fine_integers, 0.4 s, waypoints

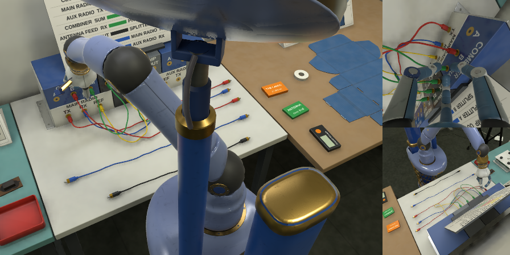R 617 177 176, 45 -3 -89, 89 -6 45, 21, tips 0 -19 147, 16 9 146, -16 9 146. Base. Camera -390 350 1024, 59 -34 -73, -49 -87 2
61683,17689,17582,20251,18848,4450,2088,0,-1934,14670,1596,870,14599,-1555,866,14623,0,0,0

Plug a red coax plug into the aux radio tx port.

59588,8647,17524,22637,16659,3561,2439,0,-2046,14685,1786,989,14624,-1731,982,14647,-15,-3,3
